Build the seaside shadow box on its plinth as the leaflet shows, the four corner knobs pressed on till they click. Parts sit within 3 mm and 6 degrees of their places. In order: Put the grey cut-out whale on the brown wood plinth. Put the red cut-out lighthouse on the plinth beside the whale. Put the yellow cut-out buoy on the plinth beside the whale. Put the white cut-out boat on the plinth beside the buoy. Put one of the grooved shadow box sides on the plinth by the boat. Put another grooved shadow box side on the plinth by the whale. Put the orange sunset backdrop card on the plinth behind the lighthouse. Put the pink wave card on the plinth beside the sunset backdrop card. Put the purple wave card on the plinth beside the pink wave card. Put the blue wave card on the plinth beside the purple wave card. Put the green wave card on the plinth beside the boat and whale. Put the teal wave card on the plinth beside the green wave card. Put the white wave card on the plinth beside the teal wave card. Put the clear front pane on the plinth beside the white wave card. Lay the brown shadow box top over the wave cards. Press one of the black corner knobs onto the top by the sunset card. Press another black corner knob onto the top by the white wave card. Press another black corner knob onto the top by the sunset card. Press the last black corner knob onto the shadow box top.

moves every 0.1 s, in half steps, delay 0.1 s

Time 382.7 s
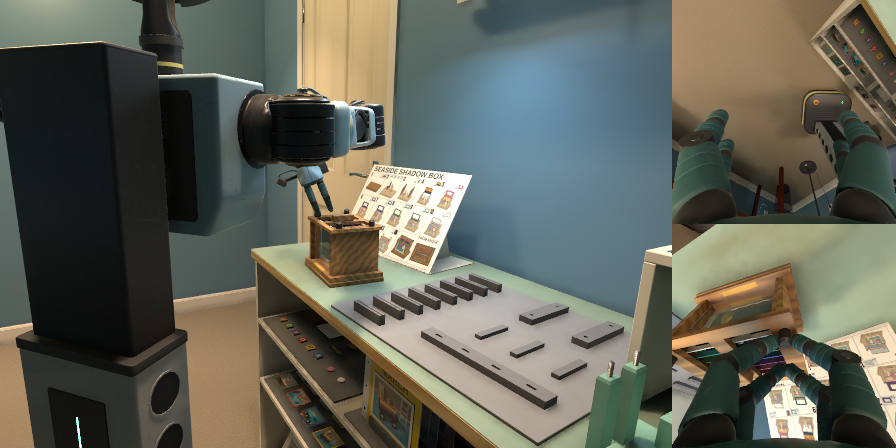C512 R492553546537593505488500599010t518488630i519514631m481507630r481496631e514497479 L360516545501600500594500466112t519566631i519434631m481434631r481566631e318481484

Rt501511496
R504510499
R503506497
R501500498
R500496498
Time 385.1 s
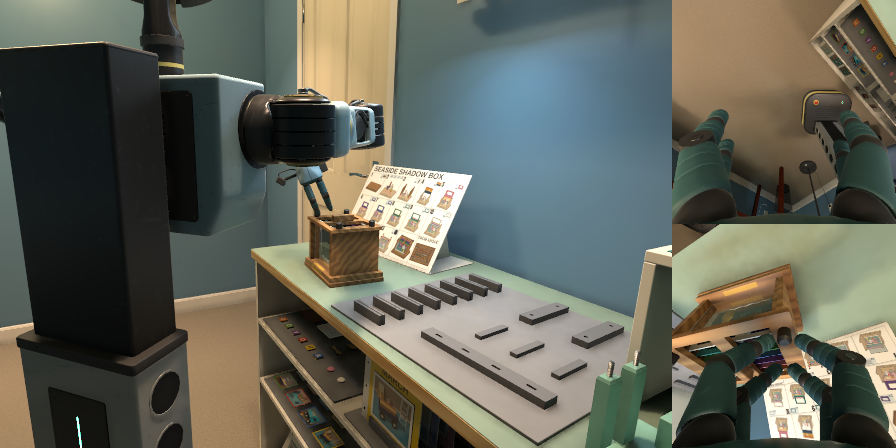C512 R492552546538592504488500599027t519479631i519522631m481516631r481485631e514497480 L360516545501600500594500466112t519566631i519434631m481434631r481566631e318482484

Rt500500501
Rt500501500
Rt500501500
R503500497m500501500r500499500
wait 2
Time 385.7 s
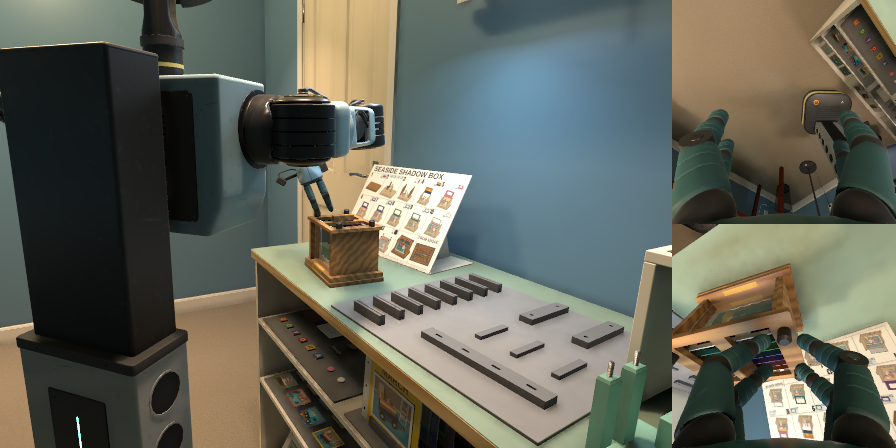C512 R492552546538593504488500599026t519479631i519521631m481521631r481479631e514497480 L360516545501600500594500466112t519566631i519434631m481434631r481566631e318482484

hold
R501496496
R500490494
R498476490
R494460485
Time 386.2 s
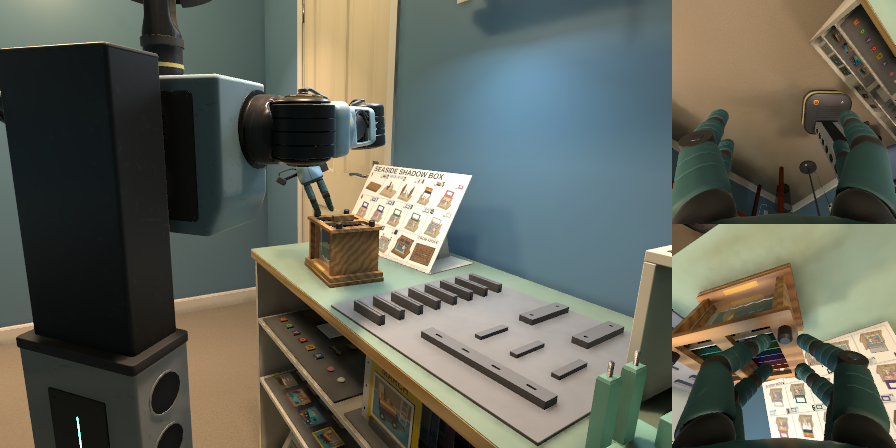C512 R492551545538592504488500599026t519479631i519521631m481521631r481479631e515496479 L360516545501600500594500466112t519566631i519434631m481434631r481566631e318482484

R489438474e507464494
R485422465
R481412457e511440485
R480412453e504432484
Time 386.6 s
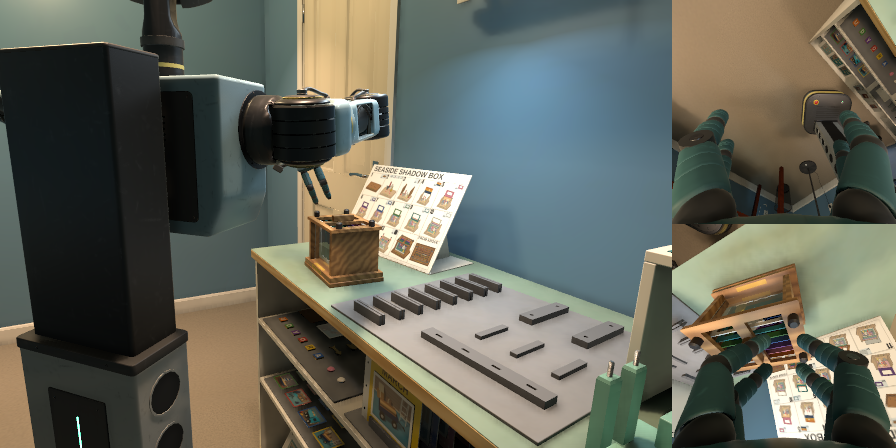C512 R490539541538593505488500599026t519479631i519521631m481521631r481479631e517489478 L360516545501600500594499466112t519566631i519434631m481434631r481566631e318482484

R482424459e500432484
R487442466e496440484
R493464479e493456489
R497480486e492472494
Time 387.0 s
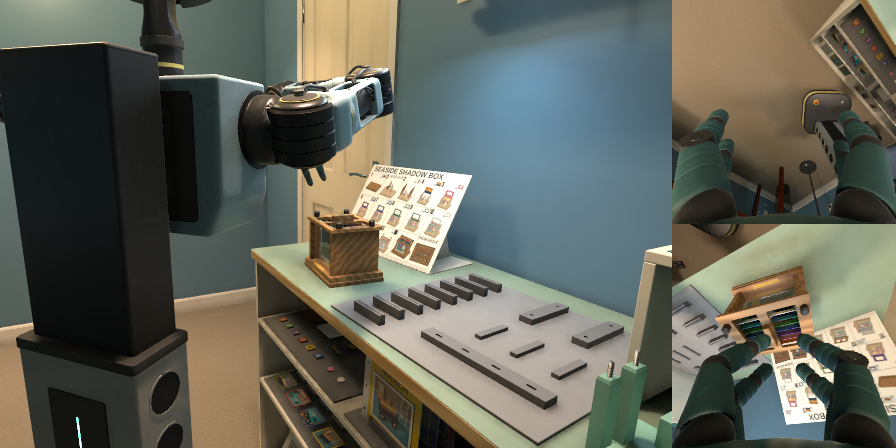C512 R487528535538592505488499599026t519479631i519521631m481521631r481479631e517479475 L360516545501600500594499466112t519566631i519434631m481434631r481566631e318481484

Re493486498
hold
hold
hold
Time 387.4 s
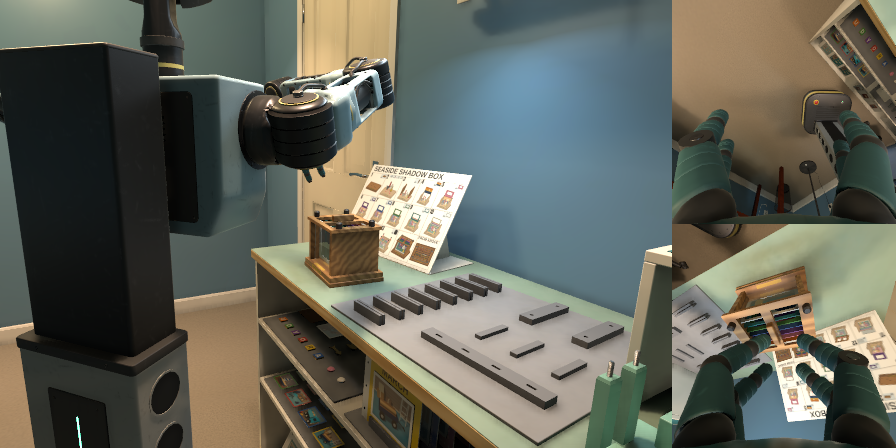C512 R486527534538593505488500599026t519479631i519521631m481521631r481479631e517477474 L360516545501600500594500466112t519566631i519434631m481434631r481566631e318482484

hold
hold
hold
hold
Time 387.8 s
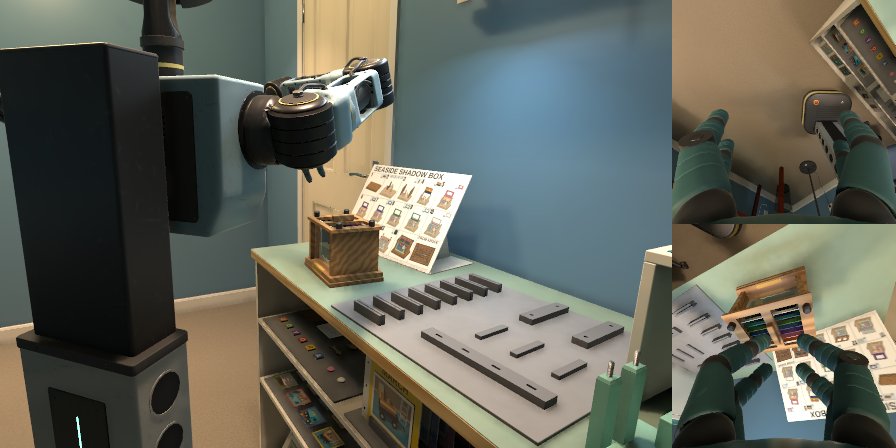C512 R486527534538593504488500599026t519479631i519521631m481521631r481479631e517477474 L360516545501600500594500466112t519566631i519434631m481434631r481566631e318482484

hold
hold
hold
hold
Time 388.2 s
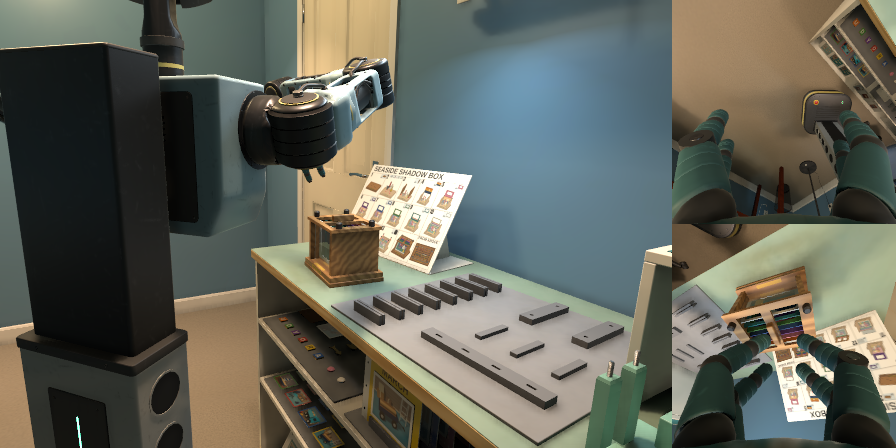C512 R486527534538593504488500599026t519479631i519521631m481521631r481479631e517477474 L360516545501600500594500466112t519566631i519434631m481434631r481566631e318482484

done
